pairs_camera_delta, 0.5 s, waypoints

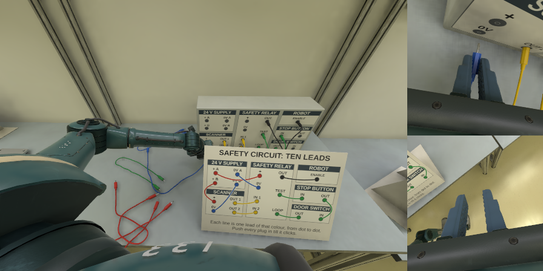R 510 165 147, 19 45 87, 90 27 -34, 22. L 11 84 728, 27 29 92, 95 -21 -21, 10. Base. Head 26 40. Camera 582, 0 -77 -64

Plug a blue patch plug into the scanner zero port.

R: position x=+0 y=+0 z=+0 | L: position x=+0 y=+3 z=+6 rotation rx=+0.0 ry=-0.3 rz=-0.2 grip=-10 | head pan=-0.1 tilt=+0.0
